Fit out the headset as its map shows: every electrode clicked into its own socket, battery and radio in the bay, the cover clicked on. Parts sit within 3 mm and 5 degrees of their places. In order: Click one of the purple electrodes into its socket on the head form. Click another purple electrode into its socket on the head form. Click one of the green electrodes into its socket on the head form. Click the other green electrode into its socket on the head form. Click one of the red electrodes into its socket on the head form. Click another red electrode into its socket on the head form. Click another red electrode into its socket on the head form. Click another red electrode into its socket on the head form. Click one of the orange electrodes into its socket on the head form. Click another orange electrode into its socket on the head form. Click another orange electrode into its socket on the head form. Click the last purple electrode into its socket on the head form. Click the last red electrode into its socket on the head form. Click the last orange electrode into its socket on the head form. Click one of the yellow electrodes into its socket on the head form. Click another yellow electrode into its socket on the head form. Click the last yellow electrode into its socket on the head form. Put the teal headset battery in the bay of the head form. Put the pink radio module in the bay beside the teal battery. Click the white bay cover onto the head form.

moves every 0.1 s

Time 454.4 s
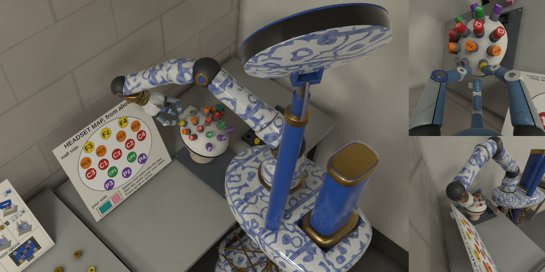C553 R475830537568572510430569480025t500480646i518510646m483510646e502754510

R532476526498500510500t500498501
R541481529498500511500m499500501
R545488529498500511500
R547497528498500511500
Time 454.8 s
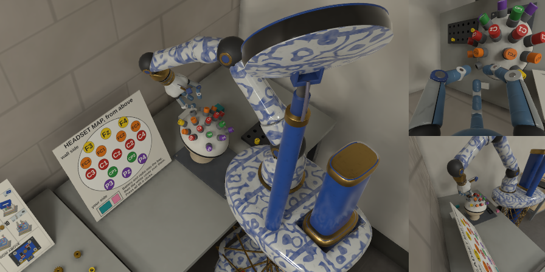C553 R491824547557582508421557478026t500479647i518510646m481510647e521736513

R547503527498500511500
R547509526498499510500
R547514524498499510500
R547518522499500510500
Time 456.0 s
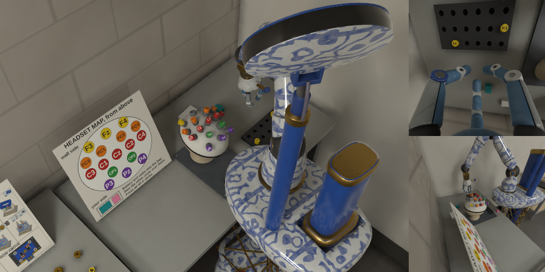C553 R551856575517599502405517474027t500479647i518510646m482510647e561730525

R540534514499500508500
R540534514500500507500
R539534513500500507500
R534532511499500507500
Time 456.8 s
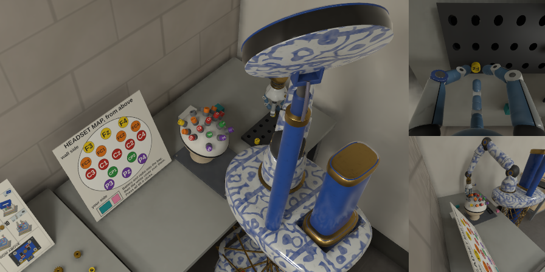C553 R574879583500600500404500473027t500479647i518510646m482510647e586749539

hold
hold
hold
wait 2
R500505500
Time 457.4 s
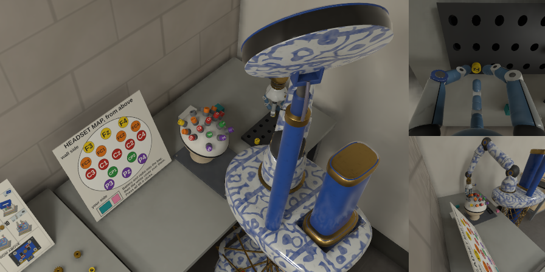C553 R574879583500600500404500473027t500479647i518510646m482510647e586749540

R501511501
R501514501
R500513500
hold
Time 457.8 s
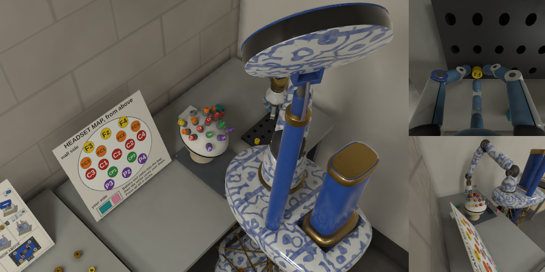C553 R575885583500600500404500473027t500479647i518510646m482510647e586753542

R500502500
hold
hold
Rt500503500i498499501m503499500
R500499500500501500500t500505500i497498501m505497500
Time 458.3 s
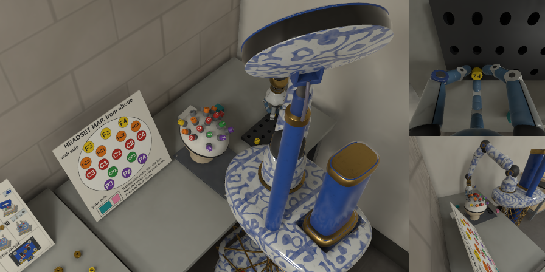C553 R575885583500600500404500474024t500480647i518510647m483510647e585753543

Rt500505500i496498500
Rt500505500i495497500m505497500
R500500500t500503499i496498498m504498498
Rt500507496i491495495m509495495
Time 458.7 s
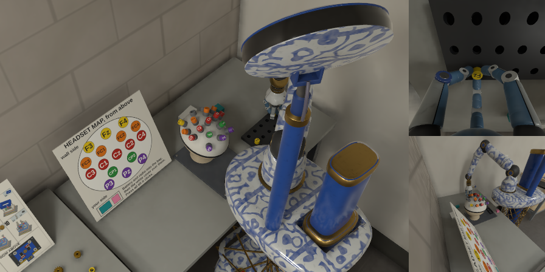C553 R575885583500600500403500474017t500484647i515509647m486508647e585753542

R500499500t500511494i486492491m514492491
R500493500t500511494i485492491m515491491
R499485500
R497473499500500499500
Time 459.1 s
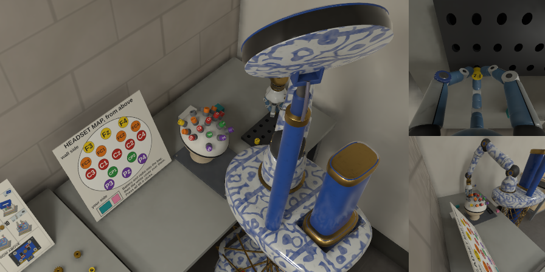C553 R574880583500600500403500474015t500485646i514508646m487507646e585751541

R494463497499500498500t500511495i485492492
R483460493497500497500t500512494m515492491
R472462490496500497500i485491491
R465466488495500496500
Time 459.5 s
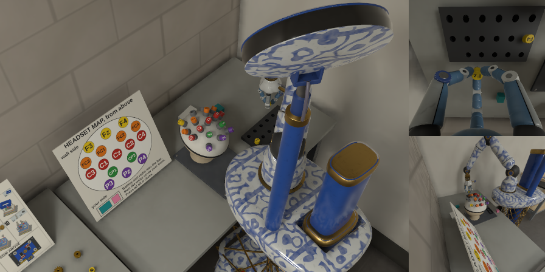C553 R566863580505600497403504474015t500485646i514508646m487507646e580739534

R461469486495500496500
R459471485495500496500
R458472485494500495500
R457473485495500495500
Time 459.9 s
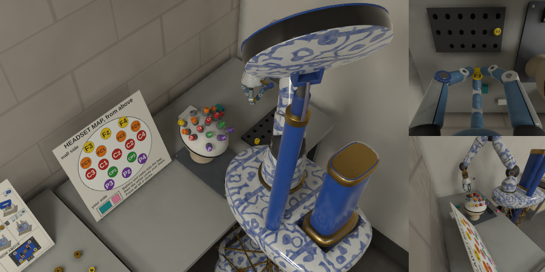C553 R548851573512599490404509474015t500485646i514508646m487507646e568733528

R457474485495500496500
R457475485495500496500
R456477485495500496500
R455478485495500496500
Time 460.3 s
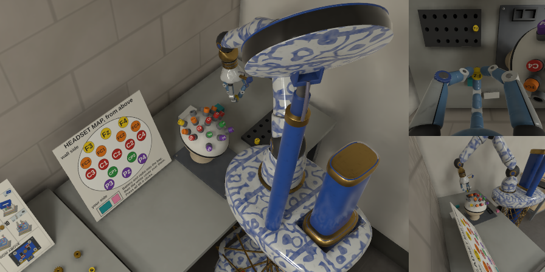C553 R529840566518597484405513473015t500485646i514508646m487507646e558730525

R455478484495500496500
R456479484495500495500
R455481484495500495500
R454483484495500496500
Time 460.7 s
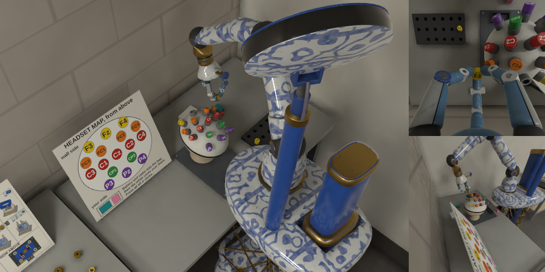C553 R509830559525594477406518472015t500485646i514508646m487507646e547732525

R454485483495500496500
R455488481495500496500
R456491481495500496500
R465498483496500496500
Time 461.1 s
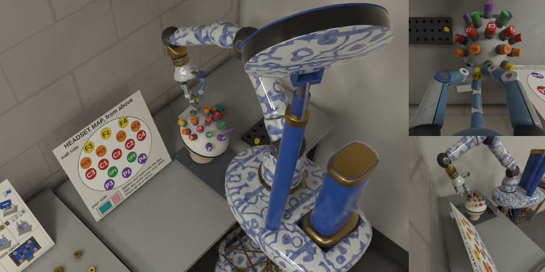C553 R490825551531590470407522471015t500485646i514508646m487507646e535739527

R475504485497500497500
R488508490
R498509494499500500500
R502506498
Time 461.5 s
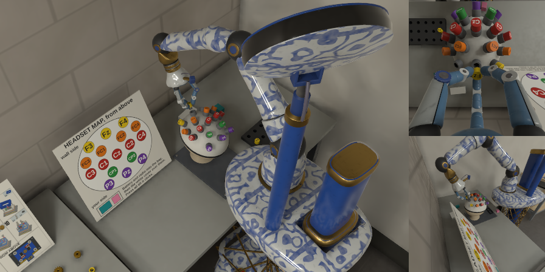C553 R486828547533589468407523470015t500485646i514508646m487507646e529743527

hold
hold
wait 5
R502501500
R503502499
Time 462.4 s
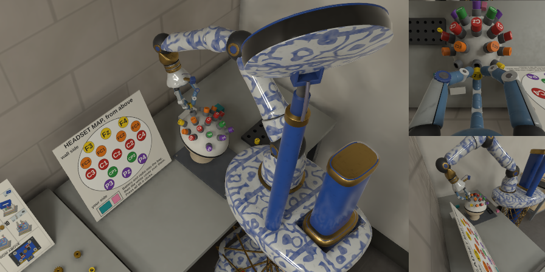C553 R486829547532589468407523470015t500485646i514508646m487507646e529743527

R502503499e503501503
R502504499
R502505498
R502504498
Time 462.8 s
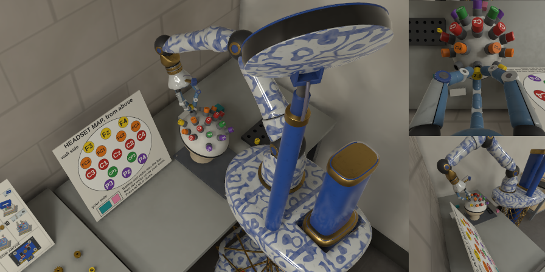C553 R487831547532589468407523470015t500485646i514508646m487507646e530743528

R502504498i484492491m514491491
R502504498
R502504498
R502504498
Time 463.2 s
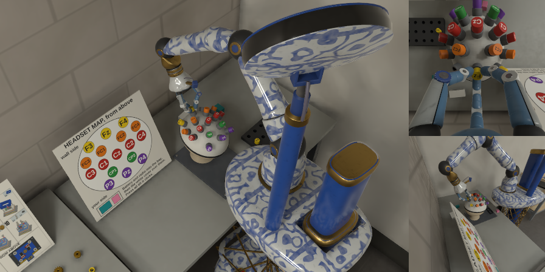C553 R488832546533589468407523470015t500485646i514508646m487507646e530743528

R502504498
R502505498
R502506498
R503508497
